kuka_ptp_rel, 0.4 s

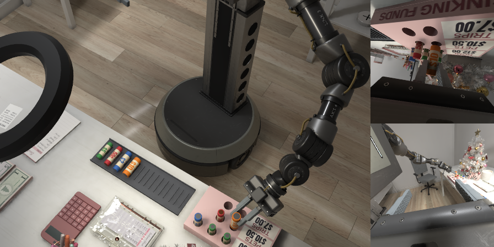R joints 26 49 -36 142 -39 8 -117, 315 -61 367, -3 99 -10, 100 4 5, 110. L joints 9 61 -20 70 -25 9 53, 566 603 100, 80 -19 -57, 24 97 0, 24. Torso joints 799. Camera 993 811 1209, -41 -40 -82, -70 71 0

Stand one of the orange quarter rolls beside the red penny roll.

L: PTP_REL {A1 0.38, A2 -0.81, A3 -0.36, A4 -1.74, A5 0.28, A6 1.23, A7 -0.82}
L: GRIP(0.0)
